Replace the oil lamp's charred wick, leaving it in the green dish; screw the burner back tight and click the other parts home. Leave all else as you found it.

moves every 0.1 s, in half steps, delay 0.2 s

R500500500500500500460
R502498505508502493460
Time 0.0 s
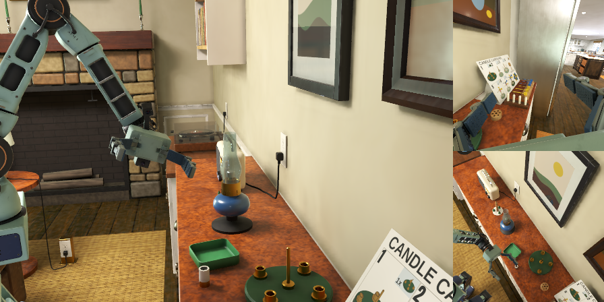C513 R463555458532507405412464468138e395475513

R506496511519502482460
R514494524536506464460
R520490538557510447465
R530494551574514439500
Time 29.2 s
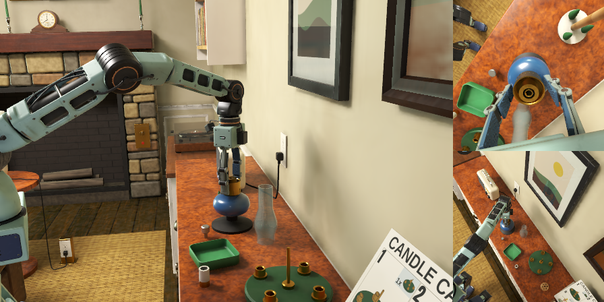C513 R498599558498600499563502578069e436507503

R499500502499610497500
R501500498500608500500
R502500501500608500500
R500500500498608499500
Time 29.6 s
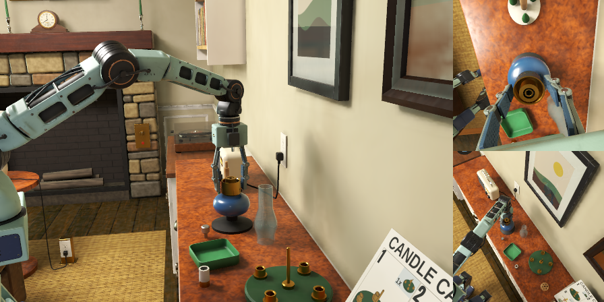C513 R498599558498600500600502505069e433505506

R499500502498602499500
R500498500500562500500
R500498500501520498500
hold
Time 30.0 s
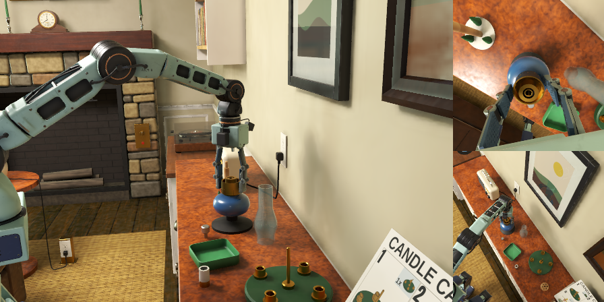C513 R499599558497600500575502434069e431504510

R500500500500500500500
hold
hold
R500500500500500500477
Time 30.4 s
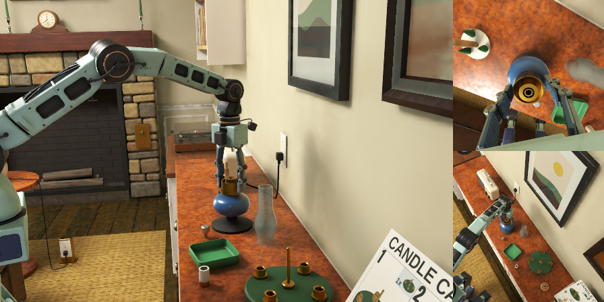C513 R498599558498600500573502431069e431504510

hold
hold
hold
hold
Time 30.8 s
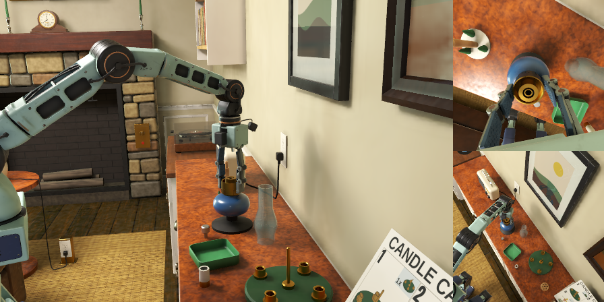C513 R499599558498600500572502431059e431504510

hold
R500500500500492500500e505502494
R500500500500452500500e508504486
R500500500500412500500
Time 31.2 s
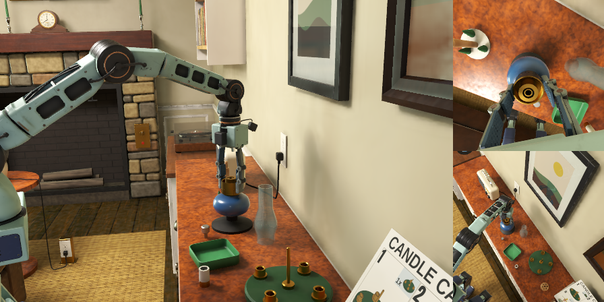C513 R498599558498600500573502432058e431504510

R500500500500394500500
R500500500500390500500
R500502500502390501500e514508478
R500502500501390503500
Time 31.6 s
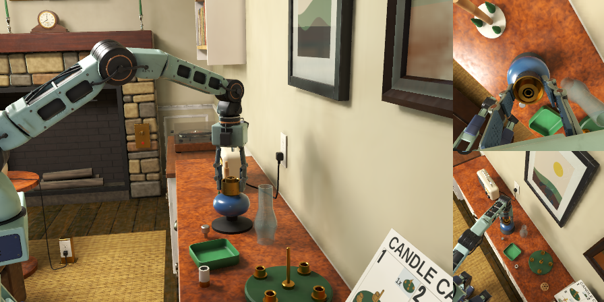C513 R499599558498600499599502490058e433505506

R500502500501390503500
R500502500501390503500e513514480
R498502499501390503500
R498502499499390502500
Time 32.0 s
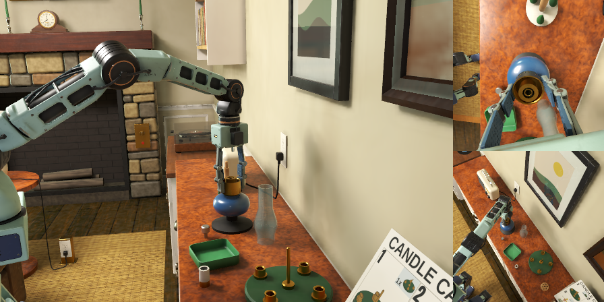C513 R499599558499600500574501568058e436507502

R498502499499392502500
R498502499499390502500e515518485
R498504499499390502500
R498504499498390504500
